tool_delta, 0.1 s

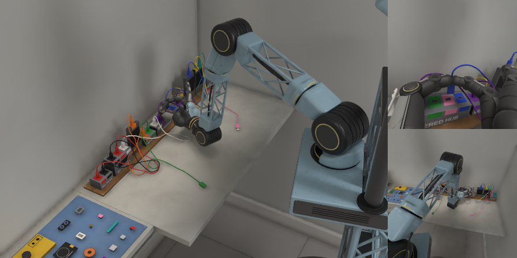R -138 1360 1960, -63 -7 77, 77 -14 62, 0, tips 0 -11 159, 30 113 166, 0 7 162, -30 114 166. Base. Camera 2290, -1 61 79, 100 2 0

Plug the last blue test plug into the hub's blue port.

R503501500t500509494i500493504m500486491r500497502 B500500500
